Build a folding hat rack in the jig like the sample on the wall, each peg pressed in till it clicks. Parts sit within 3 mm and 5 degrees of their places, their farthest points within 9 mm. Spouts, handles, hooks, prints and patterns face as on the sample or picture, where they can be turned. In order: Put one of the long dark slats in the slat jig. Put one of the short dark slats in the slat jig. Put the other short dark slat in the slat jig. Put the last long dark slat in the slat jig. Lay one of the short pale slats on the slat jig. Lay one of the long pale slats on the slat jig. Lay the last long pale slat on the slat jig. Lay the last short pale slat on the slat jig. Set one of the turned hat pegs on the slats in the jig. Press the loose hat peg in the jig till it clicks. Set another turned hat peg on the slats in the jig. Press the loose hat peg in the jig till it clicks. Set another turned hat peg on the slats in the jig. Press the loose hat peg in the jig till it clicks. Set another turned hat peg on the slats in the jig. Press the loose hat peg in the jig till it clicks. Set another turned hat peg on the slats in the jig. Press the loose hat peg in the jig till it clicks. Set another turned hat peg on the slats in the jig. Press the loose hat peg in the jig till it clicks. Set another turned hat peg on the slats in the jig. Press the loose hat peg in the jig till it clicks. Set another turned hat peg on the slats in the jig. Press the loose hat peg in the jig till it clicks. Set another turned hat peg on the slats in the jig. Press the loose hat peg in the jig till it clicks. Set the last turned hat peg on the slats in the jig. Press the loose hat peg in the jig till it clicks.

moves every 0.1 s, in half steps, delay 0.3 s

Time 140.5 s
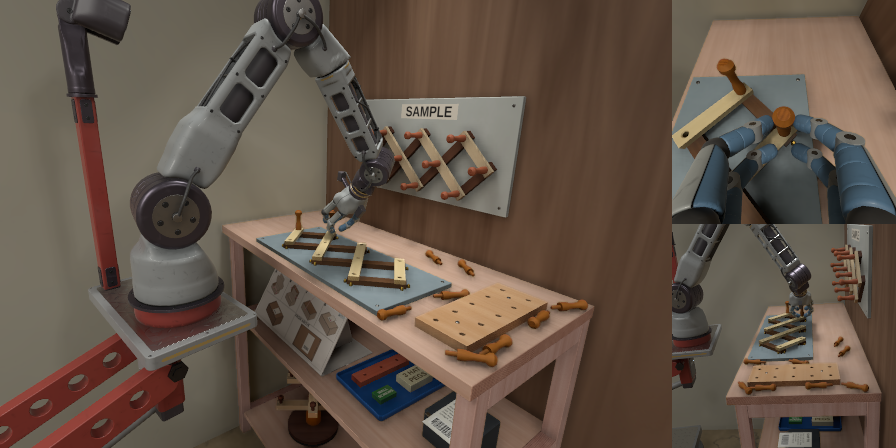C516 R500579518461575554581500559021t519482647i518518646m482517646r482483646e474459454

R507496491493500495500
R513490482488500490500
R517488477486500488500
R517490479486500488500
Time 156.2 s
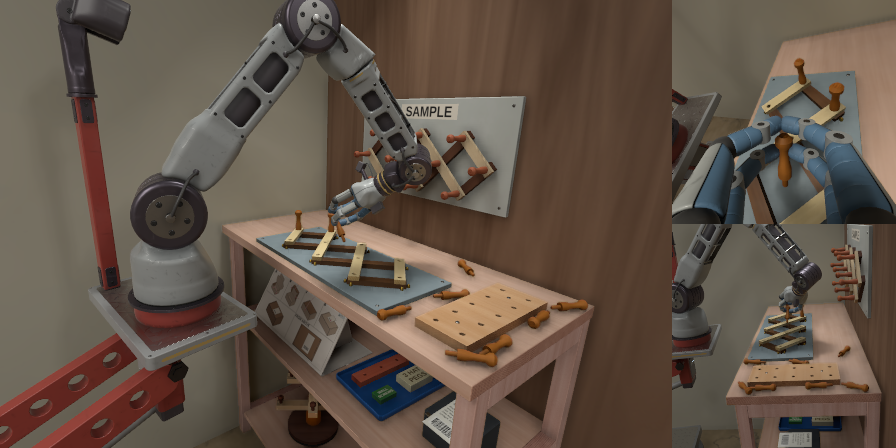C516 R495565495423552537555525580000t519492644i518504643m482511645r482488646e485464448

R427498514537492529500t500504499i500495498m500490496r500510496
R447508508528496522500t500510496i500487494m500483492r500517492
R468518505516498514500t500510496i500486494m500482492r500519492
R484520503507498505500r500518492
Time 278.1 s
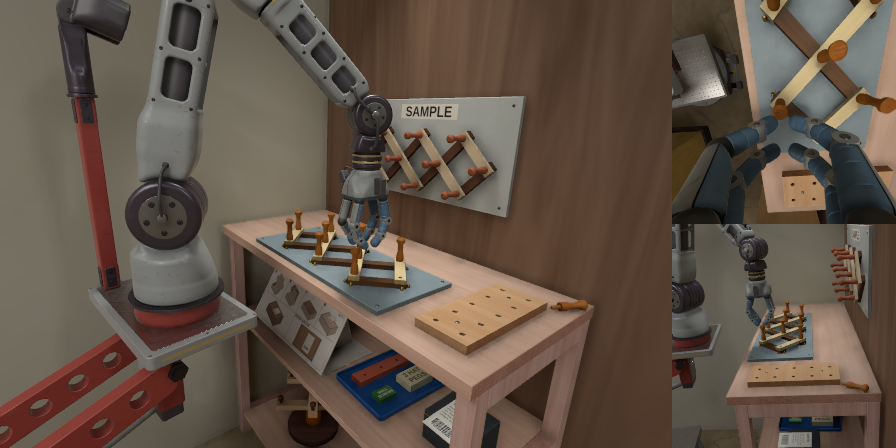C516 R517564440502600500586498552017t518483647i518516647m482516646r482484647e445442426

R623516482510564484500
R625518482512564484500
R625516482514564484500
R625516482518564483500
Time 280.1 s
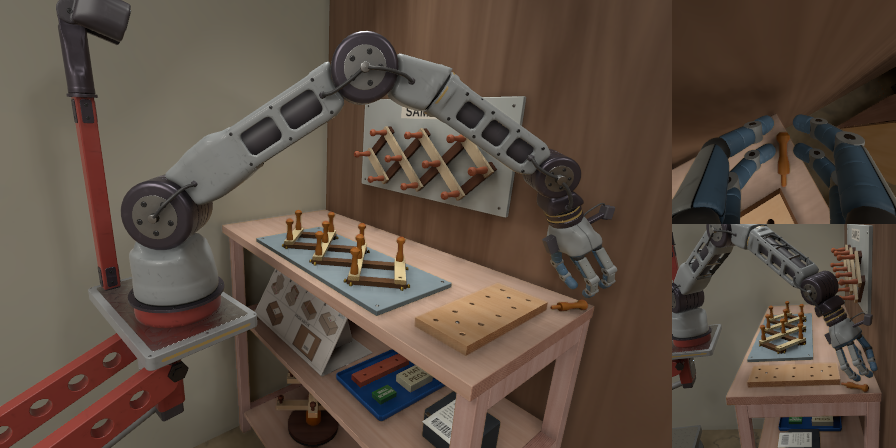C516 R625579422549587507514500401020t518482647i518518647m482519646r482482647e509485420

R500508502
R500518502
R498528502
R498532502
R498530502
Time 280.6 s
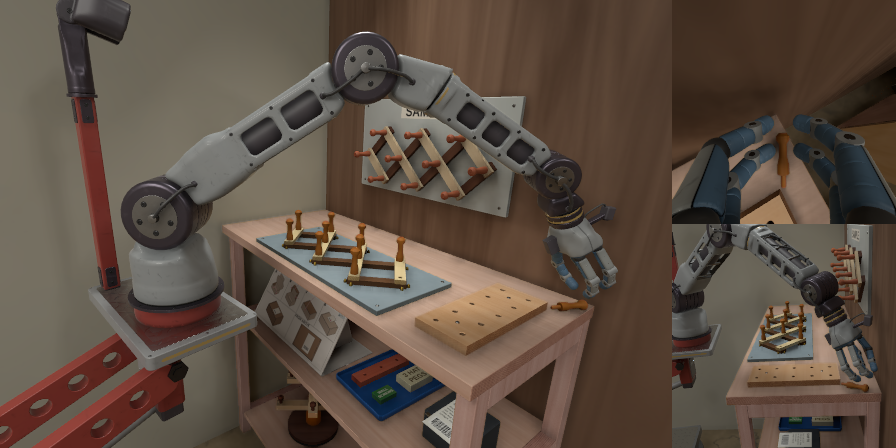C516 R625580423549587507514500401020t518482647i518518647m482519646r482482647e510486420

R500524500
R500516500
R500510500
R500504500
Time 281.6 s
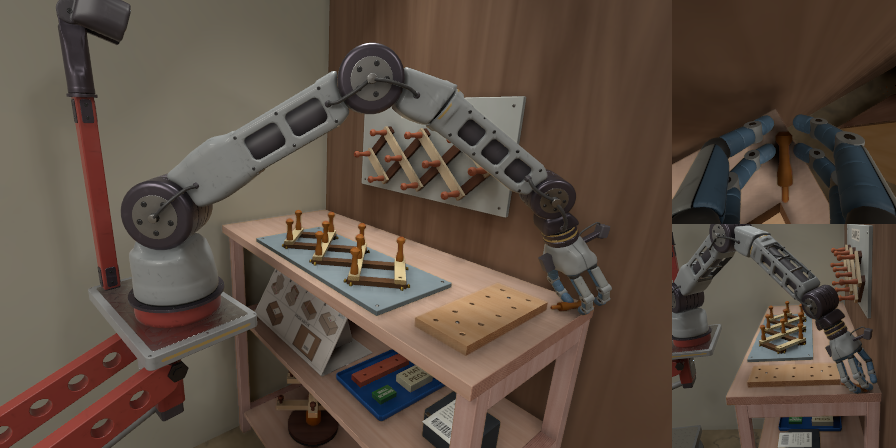C516 R625589423549587507514500401020t518482647i518518647m482518646r482482646e512489421

Ri500496500m500495500r500505500
Rr500505500
Rt500503499i500496499m500497499r500504499
Rt500507497i500491496m500491496r500510496
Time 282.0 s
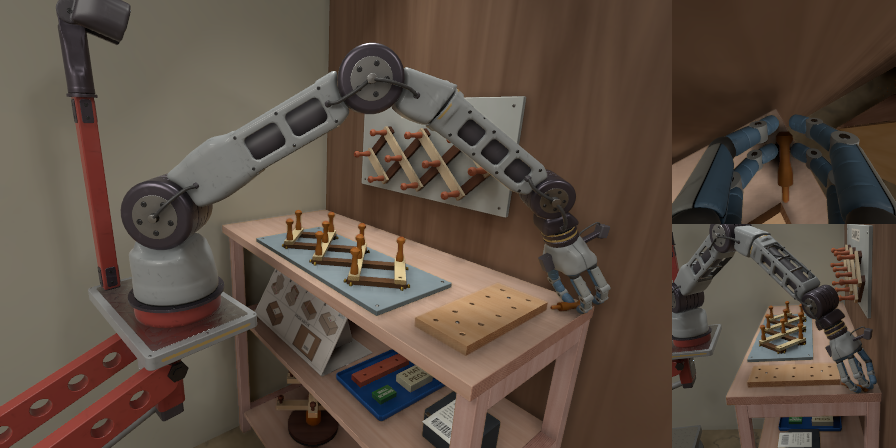C516 R625589423549587507514500401008t518489647i518512647m482514646r482485647e512489421

R502498498t501500500i500500501m500497500r500504500
R500490498t500498501i500502501r500504500
R496478499500498498500i500503501m500497500r500505500
R489470498500496500500m500496499
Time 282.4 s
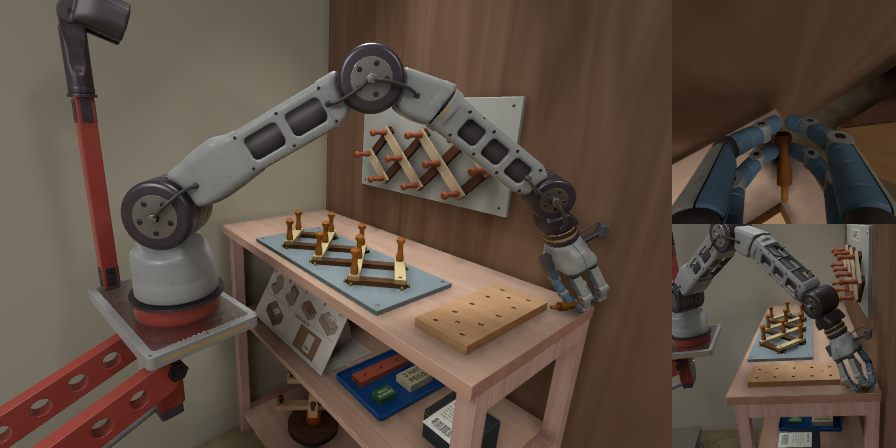C516 R625589423549587507514500401000t518493645i518507645m482512646r482487646e512489420

R468468491500490500500m500495499r500506499
R443472483498482502500m500494499r500506498
R415482475498472502500m500494498
R394492470500464502500m500493498r500506497
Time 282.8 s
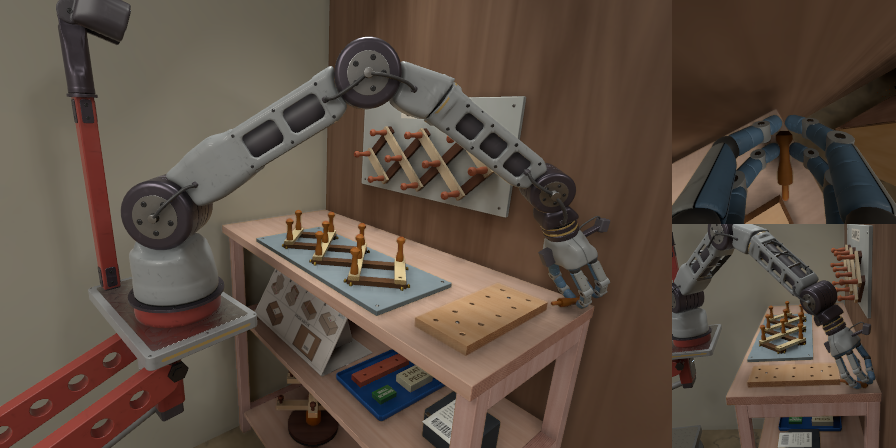C516 R623584422549587508516500401003t518491647i518510646m482513648r482488648e508484420

R383496464502462500500m500493497r500507497
R383500466502462500500m500493497
R401506473502468500500m500492497
R424510480502474500500m500492497r500508497
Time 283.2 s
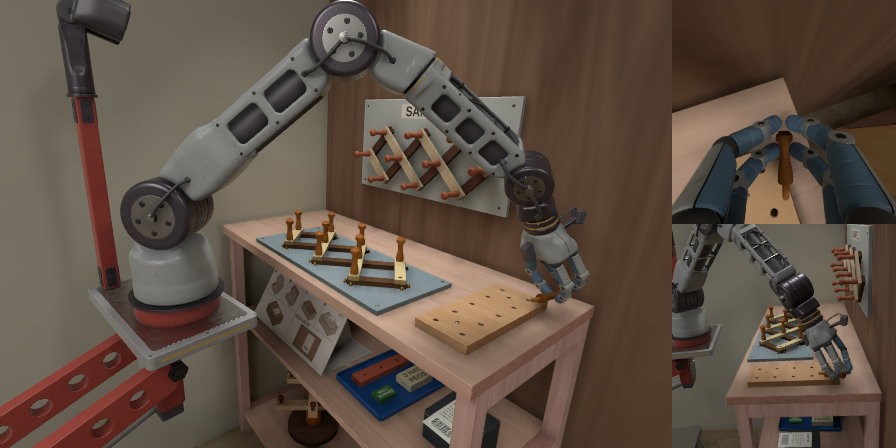C516 R603580417546587518538499407003t518490647i518510646m482512648r482488648e496470413

R453516487500482500500m500492496r500508496
R476516492m500491496r500509496
R491514497500496502500
R498508498m500491496
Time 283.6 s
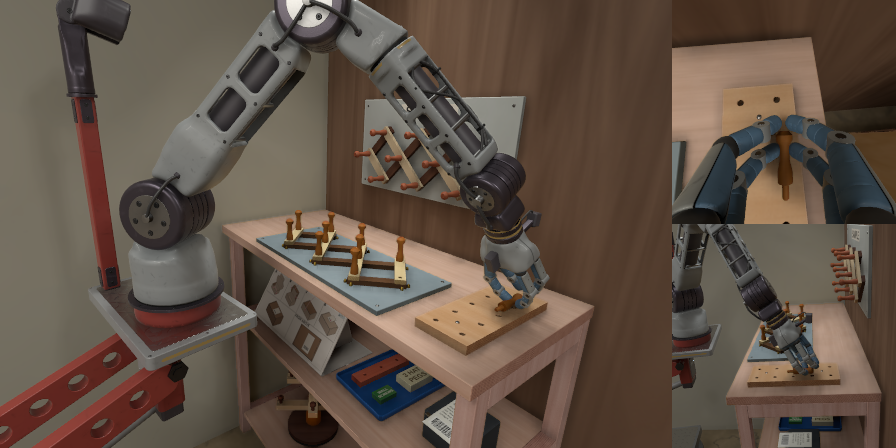C516 R583582413542586529557500418003t518490647i518510646m482512648r482488648e489464408

R500504500500500500500m500490496r500510496
hold
hold
Rm500489496r500510496
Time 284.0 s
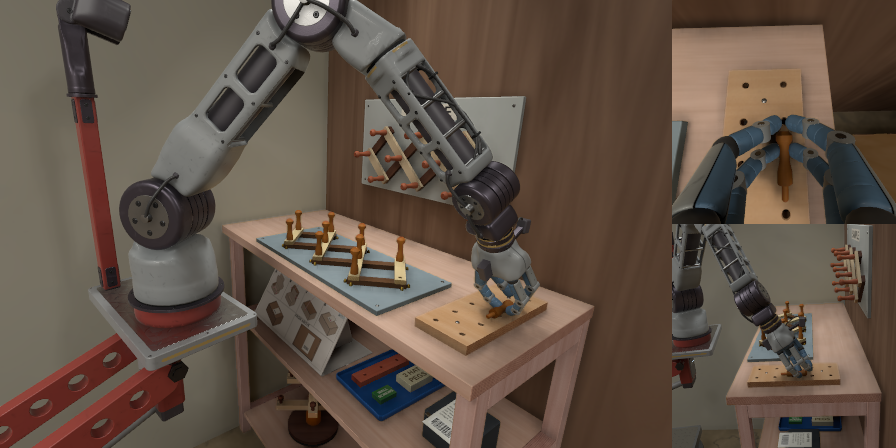C516 R582584412541586530559500419003t518490647i518510646m482512647r482488647e489465408

Rt500498500i500502500m500491496r500509496
Rt500494500i500505500m500494496r500505496
Rt500491500i500509501m500499497r500501497
Rt500490500i500511500m500504497r500496497
Ri500508500m500505498r500495498
Rm500506499r500494499
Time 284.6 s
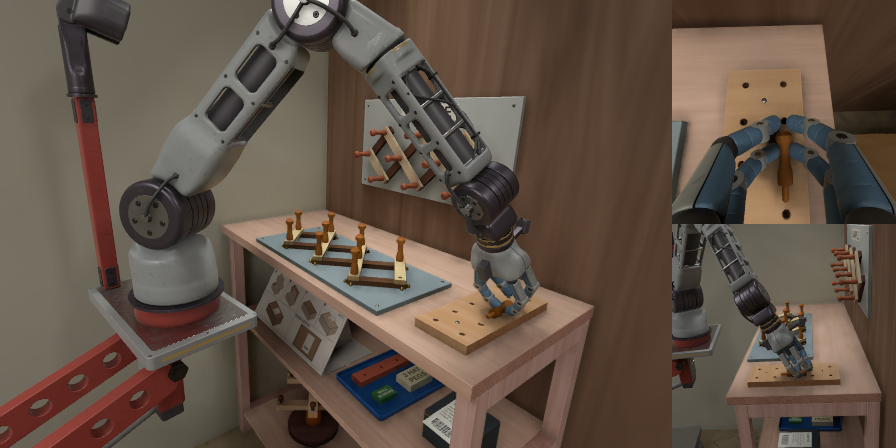C516 R582584412541586529559500419010t518487647i518513646m482512646r482488646e489465408

Rm500507502r500493502
Rm500505503r500495503
hold
hold
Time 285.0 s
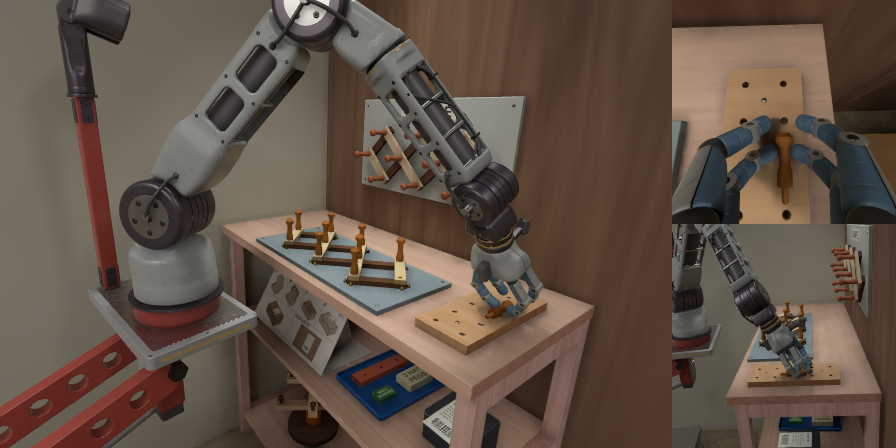C516 R582584412541586529559500419027t518478647i518522647m482517644r482482644e489465408

Rm500501501r500499501
Rr500498501
Rm500502501
hold
Rm500502500
Rr500497501
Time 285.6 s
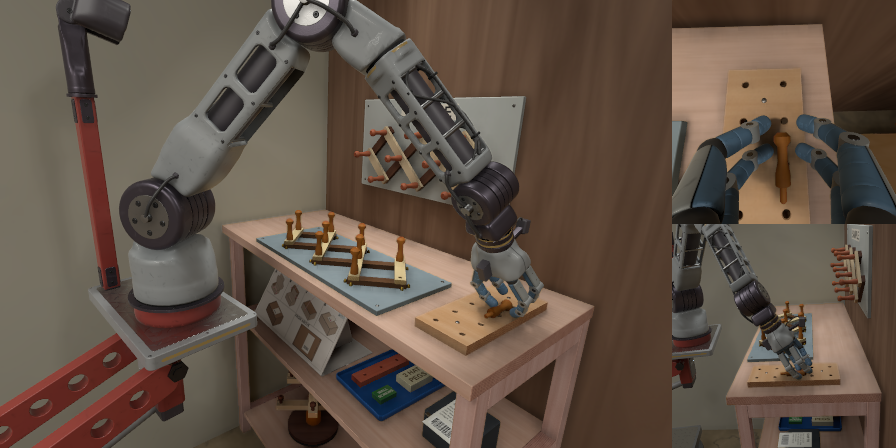C516 R582584412541586529559500419028t518478647i518522647m482522647r482479647e489465408

Rm500502500
Rm500502500
Rm500501500
R500502500495500507500m500499500
R500502500488500516500m500499500
R498502502482500525500r500497500
R498502500475500532500
R498504498471500537500
R499504496468500542500r500501500
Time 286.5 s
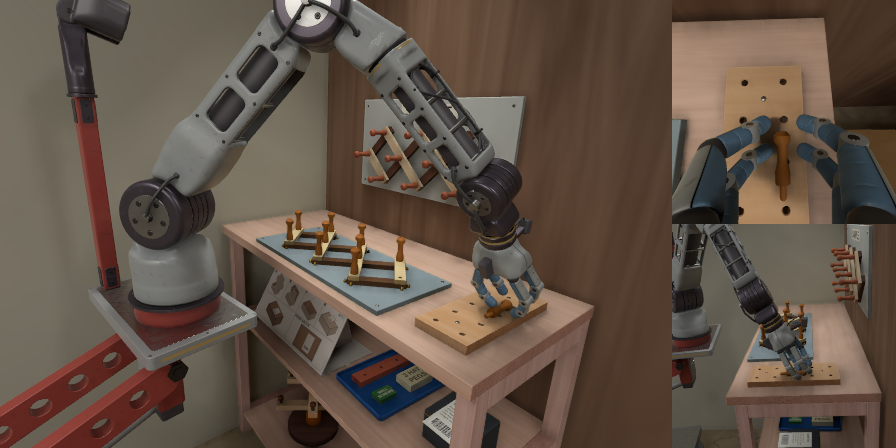C516 R581584412534591525559500419028t518478647i518522647m482522647r482478647e491466410

R499502496466500544500r500502500
R497498496464500544500
R497496496464500544500
R498496498466500544500
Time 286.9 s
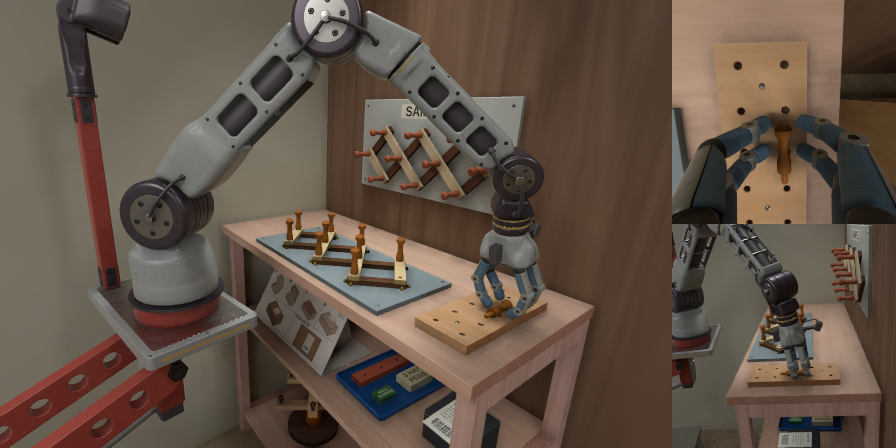C516 R580585411505600504559500419028t518478647i518522647m482522647r482476647e499473416

R498496498466502544500
R498498498466500544500
R498502498470500539500
R496502501475500534500
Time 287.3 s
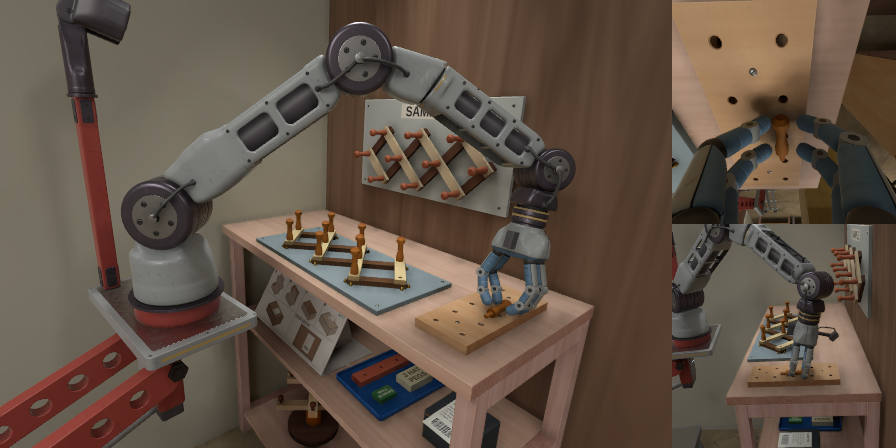C516 R578584409473594480559500419028t518478647i518522647m482522647r482478647e512488423

R496502499483500523500
R498504500494500511500
hold
hold
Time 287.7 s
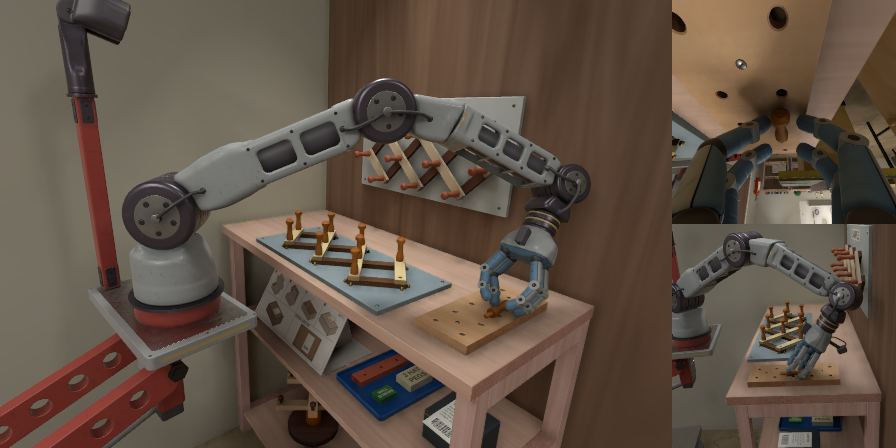C516 R577583409449577463558499419028t518478647i518522647m482522647r482478647e520506428

R500500500
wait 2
R500502500t500503500i500498500m500498500r500503500
Rt500505500i500495500m500495500r500506500
Rt500505500
Rt500505500i500495500m500495500r500506500
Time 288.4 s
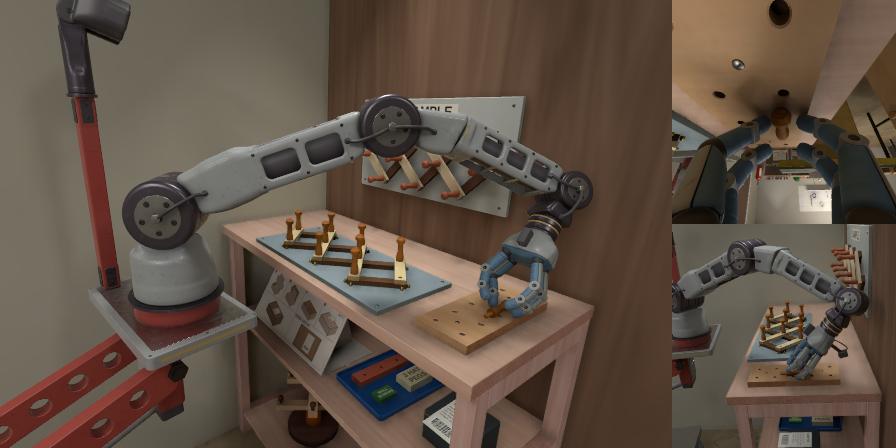C516 R577583409447575462558500419027t518478647i518522646m482522647r482478647e521507428

Rt500505500i500495500m500495500r500506500
Rt500505500i500495500m500495500r500506500
Rt500504500i500495500m500495500r500505500
Rt500503500i500494500m500495500
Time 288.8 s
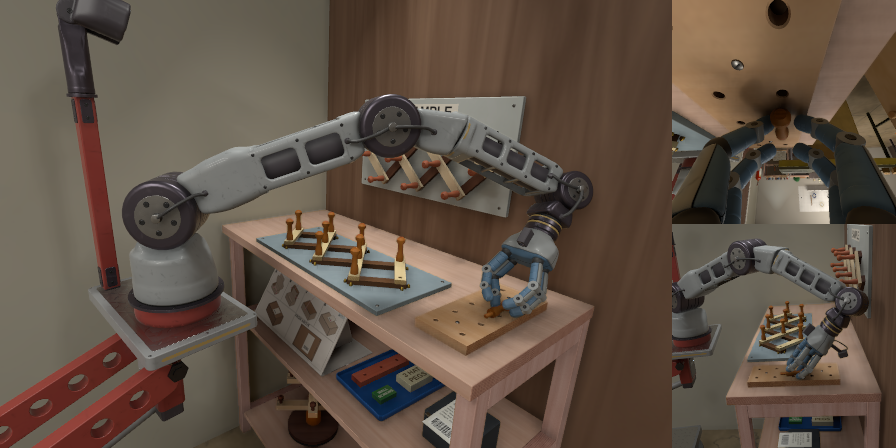C516 R577583408447576462558500419018t518485647i518518647m482517647r482484647e521507428

R500502500500498502500i500494500m500497500
Rt500505498i500492497m500494497r500507497
R498500500t500510495i500486493m500488494r500514493
R498496500t500511495i500486493m500488494r500514493
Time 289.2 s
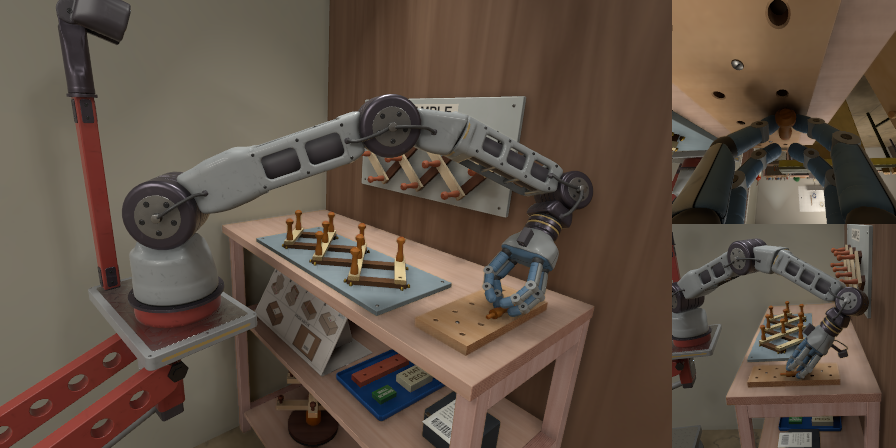C516 R577583408447576461559500419010t518489647i518515647m482511647r482490647e521507428

R498486502502500500500t500507497i500492496m500496498r500505498
R496478503506498499500t500505498i500494498m500498499r500503499
R487474506516494501500i500493498m500497499
R478476512529488503500i500492497
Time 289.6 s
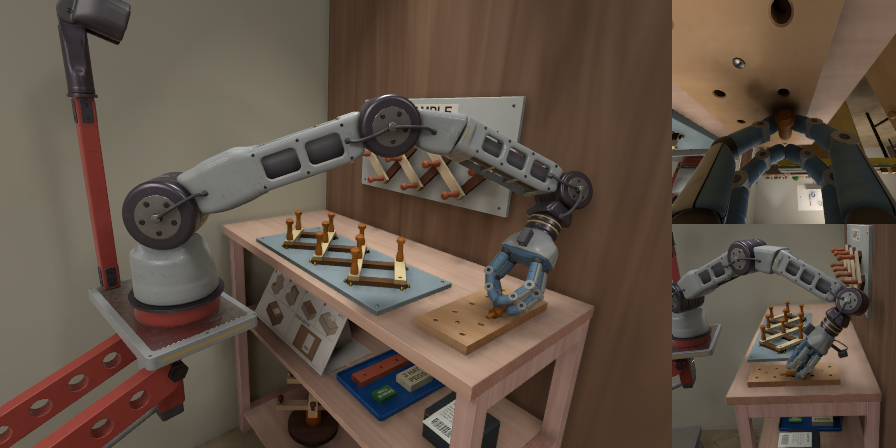C516 R577583409447575461559500419007t518490646i518513646m482507644r482495644e521506428

R465480520543482503500
R457482525555476501500t500506497i500490496m500495498r500505498
R452484528561472498500
R450486528562470496500t500508497i500489496m500493497r500507497
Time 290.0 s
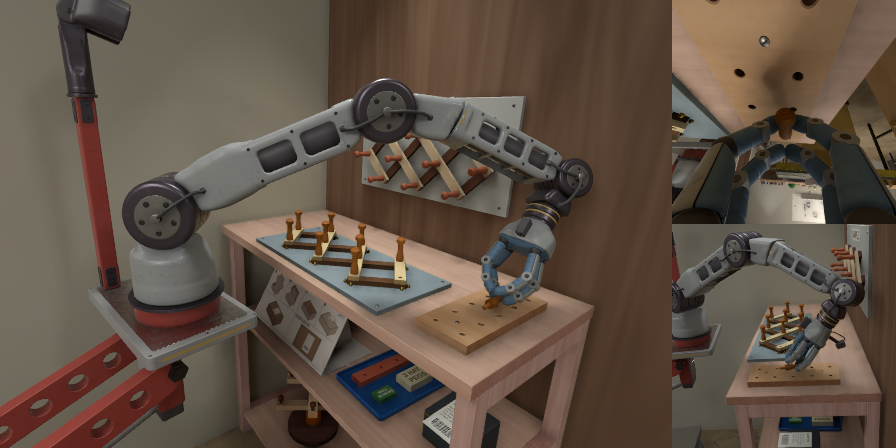C516 R574578411448580470564514425008t518490646i518514646m482507645r482495645e516495426

R448486529562470492500t500509496i500487495m500491496r500509496
R450486528563470490500t500510495i500485494m500490495r500511495
R448486529563470486500t500511495i500483493m500488494r500512494
R450488528560470484500t500512494i500481492m500486493r500514493
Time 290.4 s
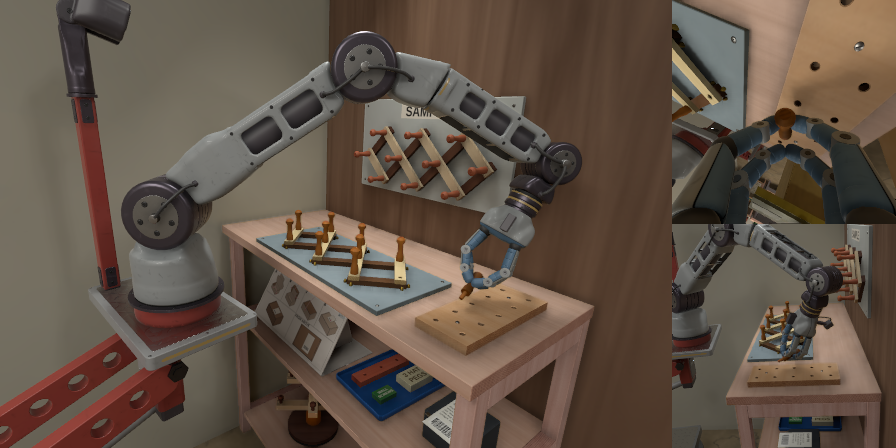C516 R563575418454589498579540453008t518490646i518514646m482507644r482495645e505479420

R448486529560468480500
R450488528559468476500
R450488528558472472500
R450492528556472473500
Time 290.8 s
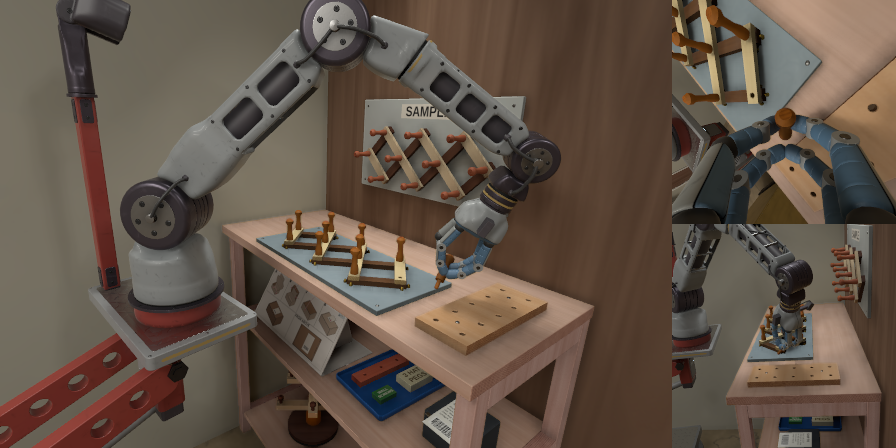C516 R552572426461588529590542492007t518491646i518513646m482507644r482496644e494468415

R453496526550476472500
R463502520543482475500
R474506514530488483500
R485508508517492489500t500510495i500484493m500489495r500511494
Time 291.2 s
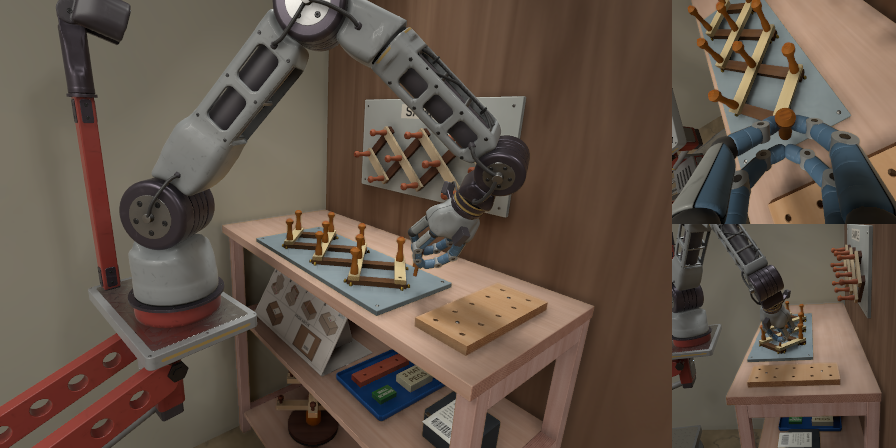C516 R541570433470577556595518526007t518491646i518513646m482507644r482496644e487463410

R493508505507496495500t500506497i500490496m500495498r500505497
Rt500505498i500493497m500497499r500503499
hold
hold
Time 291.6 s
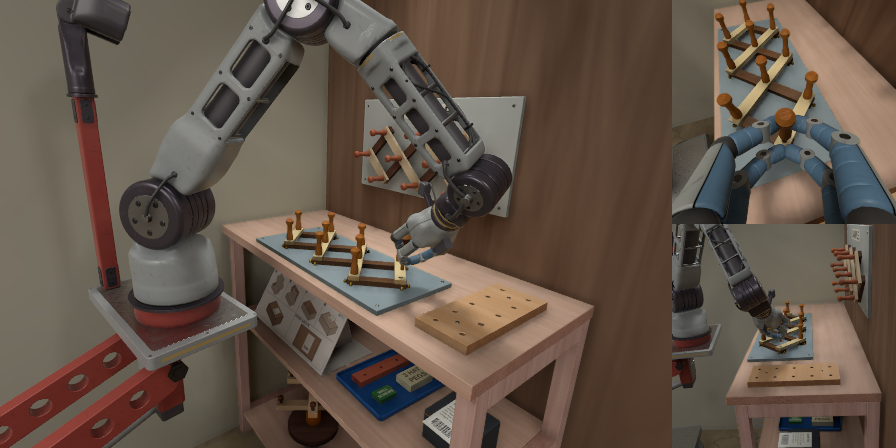C516 R537570436474569568594501535007t518490646i518513646m482507644r482496644e486462408

Rr500504498
hold
hold
R500506498
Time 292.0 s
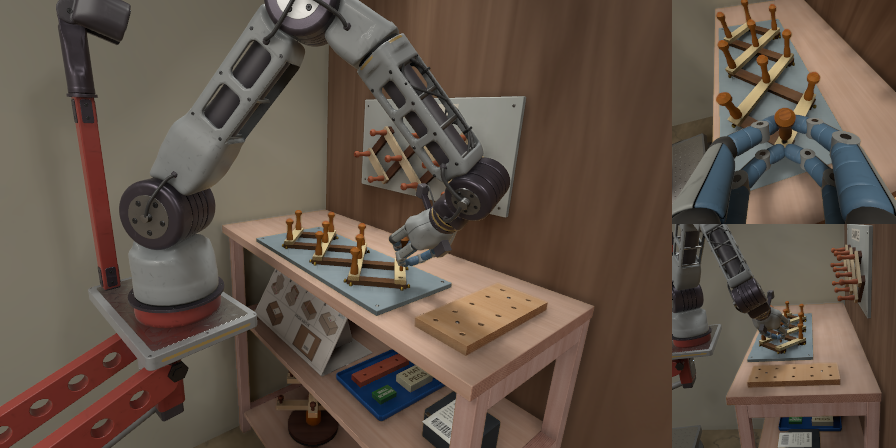C516 R536571437474568568593500536008t518490646i518514646m482507645r482495645e487463408

R499510496500500498500
R500514498
R498518498
R498518498
R500516498
R500514500
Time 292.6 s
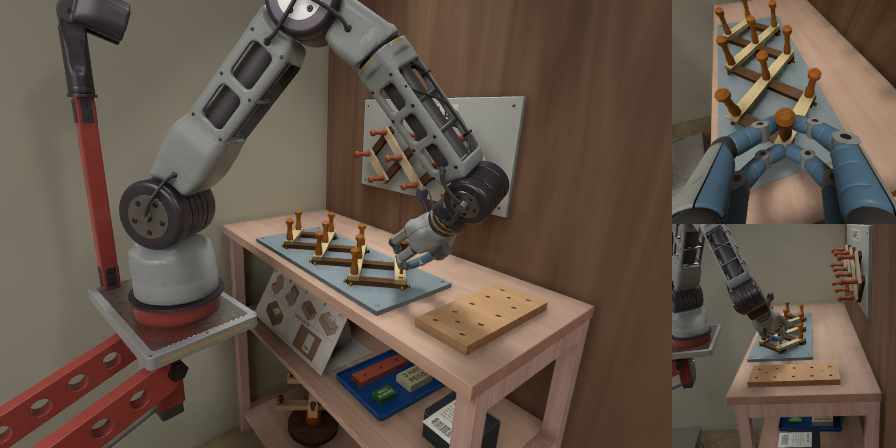C516 R536573436474569568593500536008t518490646i518514646m482507645r482495645e488464408

R498512500
R498510500
R500508500
hold
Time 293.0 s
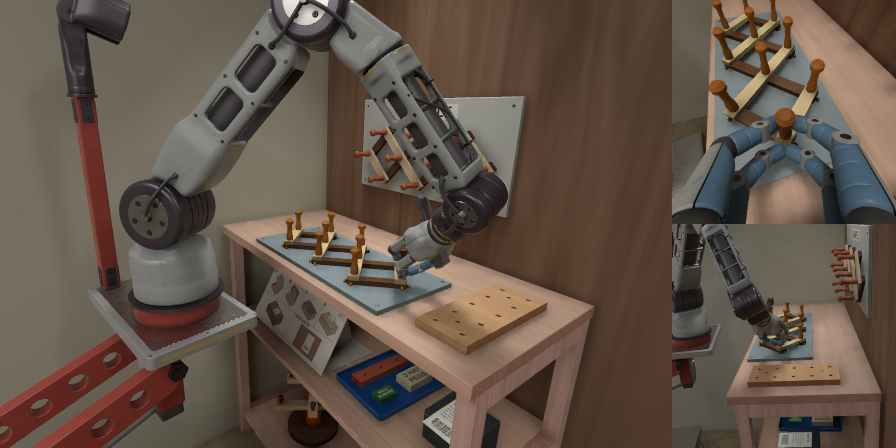C516 R536577436474569568593500536008t518490646i518514646m482507645r482495645e489465407

Rt500507497i500490496m500494497r500506497
Rt500508497i500488496m500493497r500508497
Rt500510496i500486495m500491496r500510495
Rt500508497i500489496m500492497r500508496
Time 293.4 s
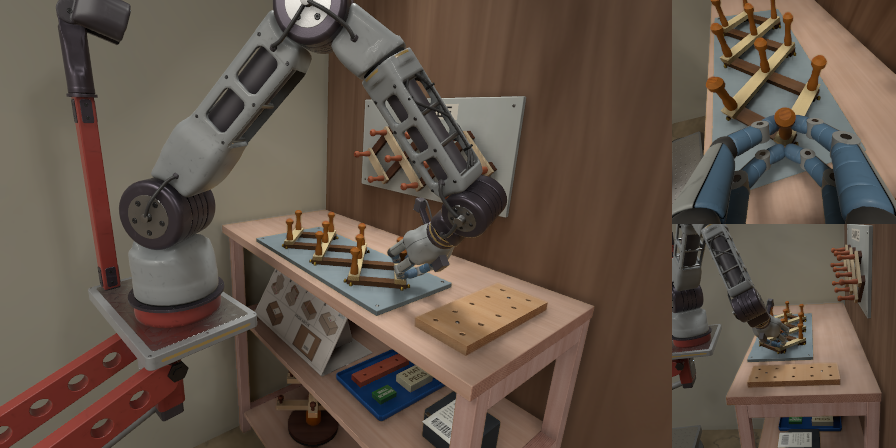C516 R536578436474568568593500536008t518490646i518514646m482507645r482495645e490466407

Rt500502499i500496499m500497499r500502499
Rt500499500i500501500m500501500r500499500
Rt500499500r500499500
Rt500499500i500501500m500501500r500499500
Rt500499500i500501500m500501500r500499500
Rt500497500i500503500m500503500r500497500
Rt500494500i500505500m500506501r500492501
Ri500505500m500507501r500491501
Ri500503500m500507501r500492501
Ri500500501m500505501r500495501
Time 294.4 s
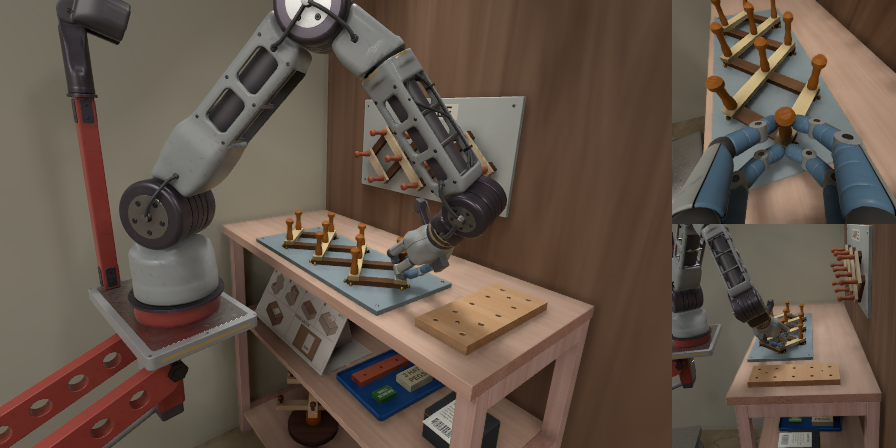C516 R536578436474569568593500536014t519487646i518517646m482510645r482492645e490466407

Rt500499500i500499500
Ri500498500
Rr500499500
R500500498498500498500
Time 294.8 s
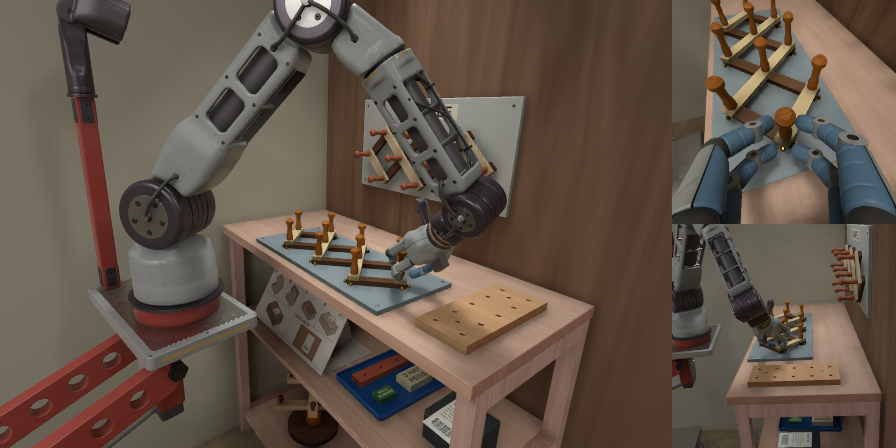C516 R536578436474569568593500536022t519482646i518520647m482518646r482483646e490466407

R504496489491500497500
R511494480483500495500
R514494475481500493500
R512494476481500493500
R508496485487500494500
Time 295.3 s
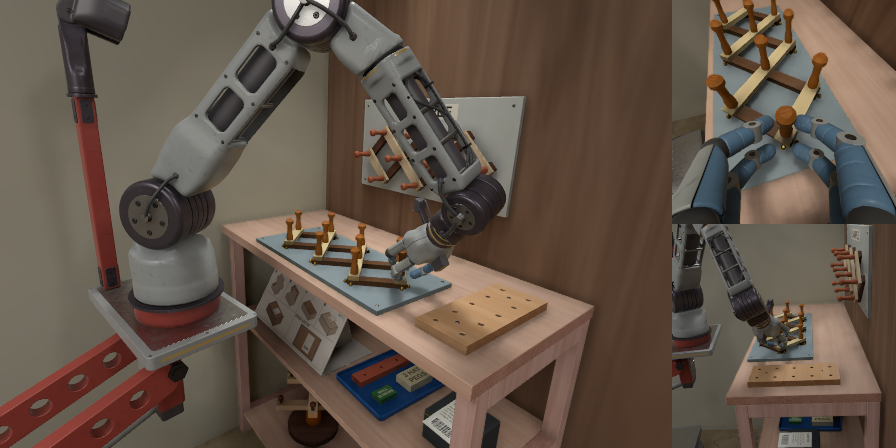C516 R537578434475572565593500535021t519481646i518519646m482518646r482482646e488464408

hold
hold
hold
R498490500491500497500t500503500i500497500m500497500r500503500
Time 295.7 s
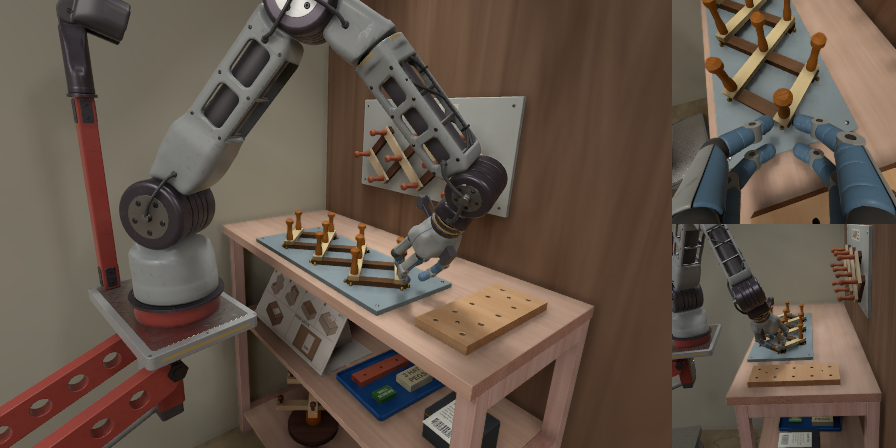C516 R539577430479580556593500536021t519481646i518519646m482518646r482482646e486462409

R498478500478500491500t500504500i500495500m500496500r500504500
R498464502463500486500t500504500m500496500r500504500
R499456504454500481500t500504500i500495500m500496500r500504500
R492456515450500480500t500504500i500495500m500496500r500504500
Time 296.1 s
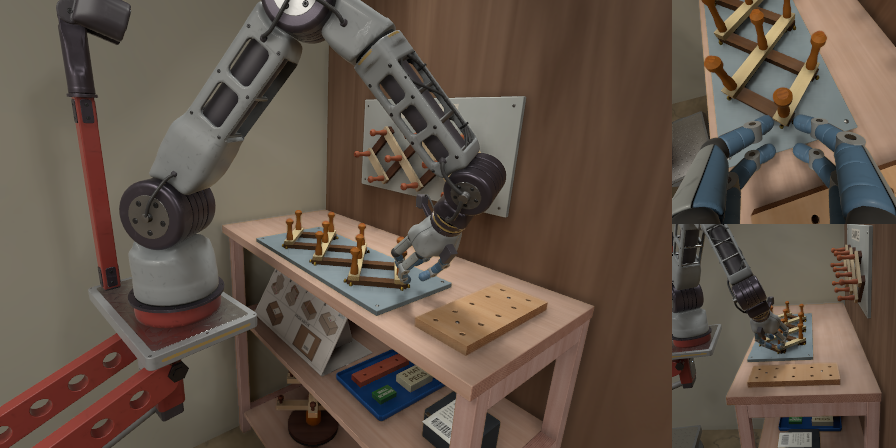C516 R539576430480583552593500536018t519483646i518517646m482517646r482483646e482459411

R488464526448500480500t500504500i500495500m500496500r500504500
R487478532455500483500t500504500i500495500m500496500r500504500
R489490530466500487500t500504500i500495500m500496500r500505500
R495502519481500493500t500504500i500495500m500496500
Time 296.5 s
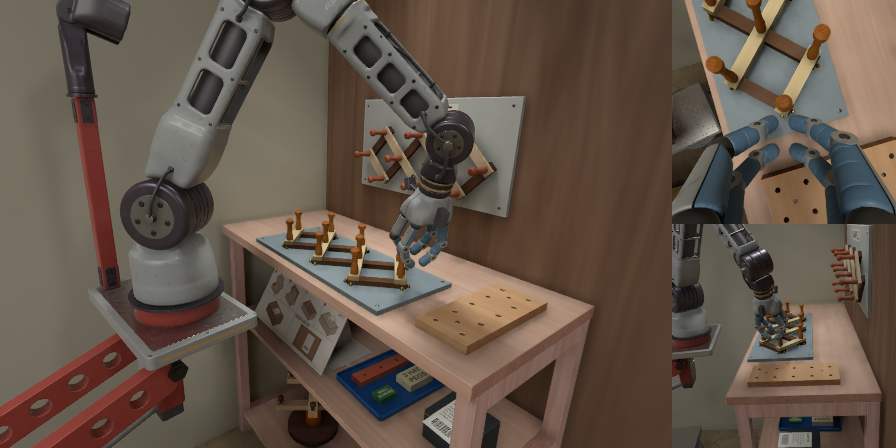C516 R538567431492597521593500536007t519488646i518512647m482512646r482488646e466449422

R497512507493500497500t500504500i500496500m500495500r500505500
R500516500t500503499i500495498m500496498r500504498
R500518500t500507497i500490496m500491496r500510496
R500526498t500505498i500495498m500495498r500506498
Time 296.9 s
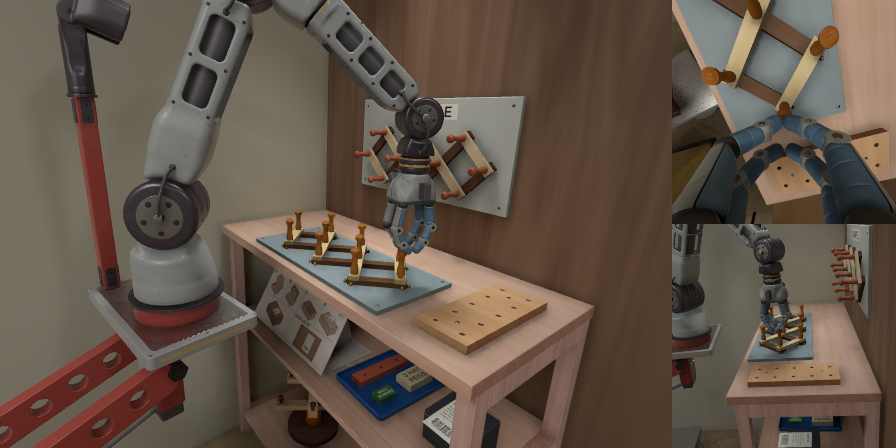C516 R536566435500600499593500536000t519492647i518507647m482508646r482492647e461447427

R498530498t500507497i500492497m500492497r500508497
R498528498
R498532500
R498532498
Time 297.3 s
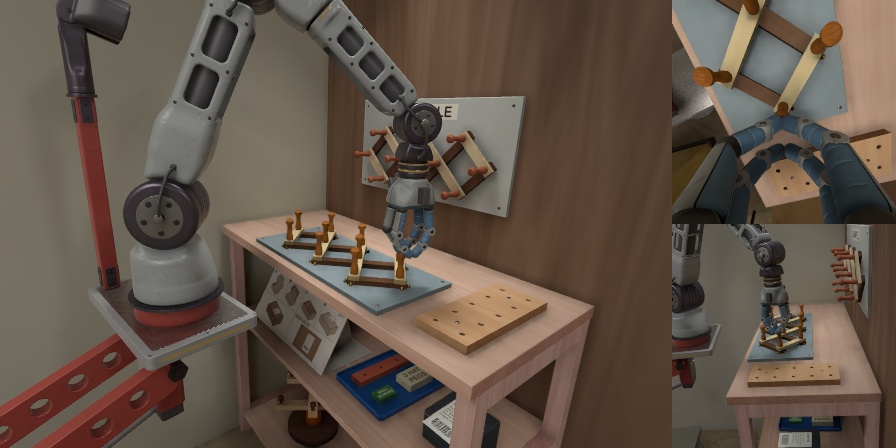C516 R537568436501600500593499536000t519493647i518504645m482507646r482494646e463448427

R498532498
hold
hold
R496510499t500503499i500496500m500496498r500504498
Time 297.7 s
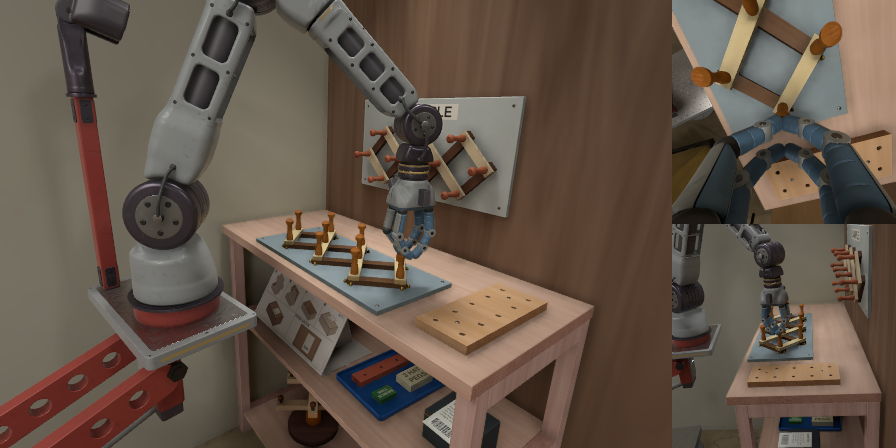C516 R537568436500600501593499536000t519493646i518504644m482506646r482494646e463448427

R494490499t500486502i500514503m500513501r500486501
R496484501t500468501i500534502m500532501r500467501
R500482500t500465500i500539500m500538500r500462500
R500480500t500475499i500529499
R498470498t500489499i500515499
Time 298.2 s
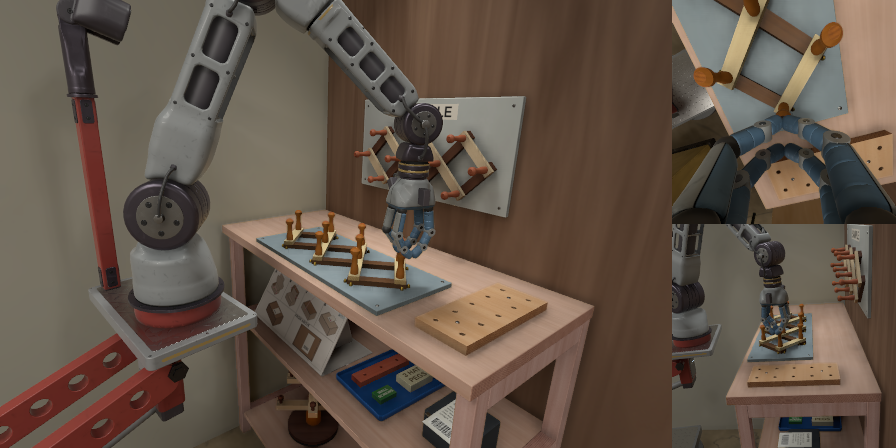C516 R536567436500600500593500536008t519486647i518510646m482511646r482489647e461447427

R493454495
R488438490
R479424485
R475420482
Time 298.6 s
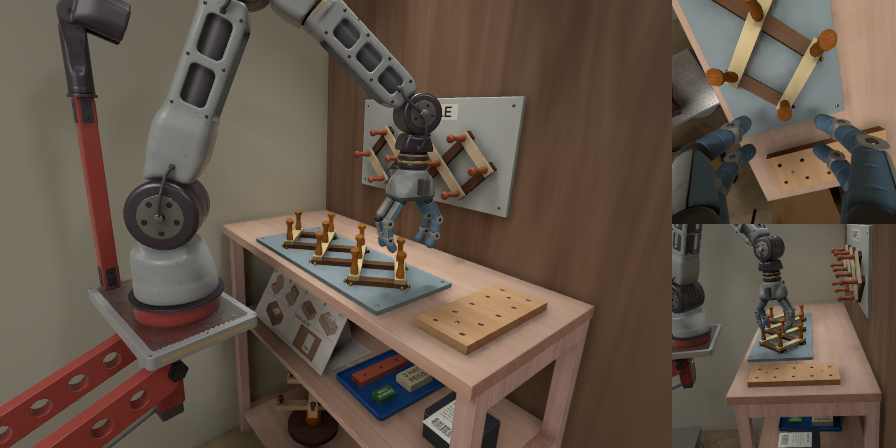C516 R536561435500600500593500536073t519455647i518544647m482545646r482456647e457446426

R477430481
R483448484
R491470491
hold
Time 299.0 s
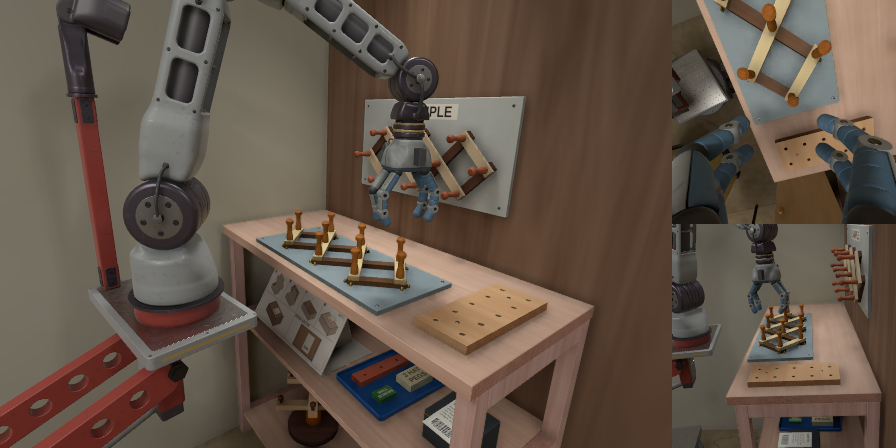C516 R531545432501600500593500536075t519454647i518545647m482546646r482455646e445442424

R500498500
hold
hold
hold
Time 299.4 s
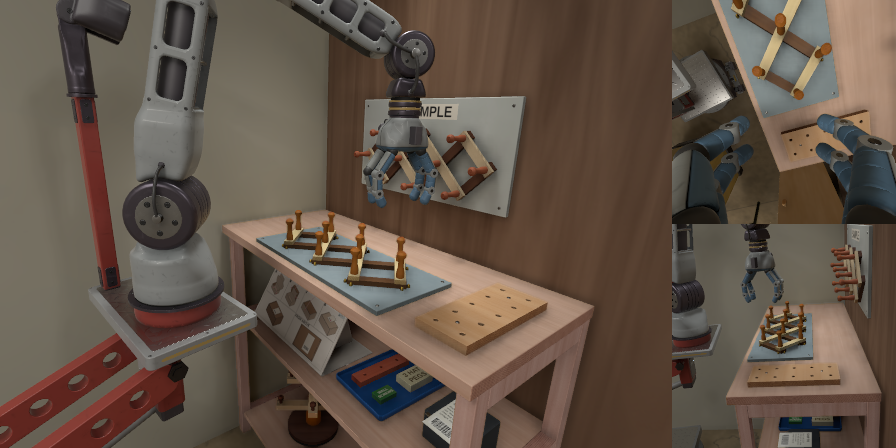C516 R529540430500600500593500536075t519454647i518545647m482546646r482455646e442442424

hold
hold
hold
hold
